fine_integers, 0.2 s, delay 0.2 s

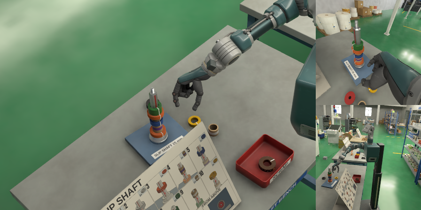R 489 -46 131, -8 50 -86, 99 14 0, 28, tips 15 17 124, 15 76 125, 6 44 74, -10 41 66, -21 39 60. Base. Camera -86 976 1396, 38 -57 -73, -87 -48 -8
48937,-4634,13104,-17711,-20408,-4717,2759,1544,1703,12410,1539,7573,12527,589,4351,7387,-995,4055,6597,-2128,3945,5955,0,0,0

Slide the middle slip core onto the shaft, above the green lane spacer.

41970,-7064,8368,-18348,-19922,-4795,2956,1467,1581,12411,1489,7793,12523,639,4358,7462,-999,4061,6644,-2099,3979,5951,0,-1,-3
